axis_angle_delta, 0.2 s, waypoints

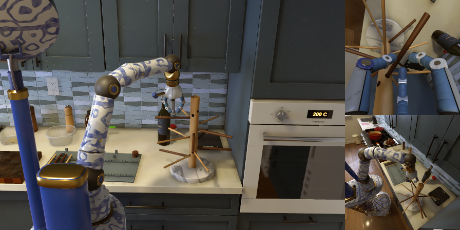R 468 -293 326, 21 -4 -98, 98 -1 21, 26, tips 0 -21 147, 18 11 147, -18 11 147. Base. Camera -969 -372 906, 92 5 -38, 7 -100 1

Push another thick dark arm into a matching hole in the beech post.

position: -0.2 2.1 1.3; rotation: 0.97 0.17 0.15 1.9; thumb: 0.0 0.0 0.0; index: 0.0 0.0 0.0; middle: 0.0 0.0 0.0
base: 0.0 0.0 0.0
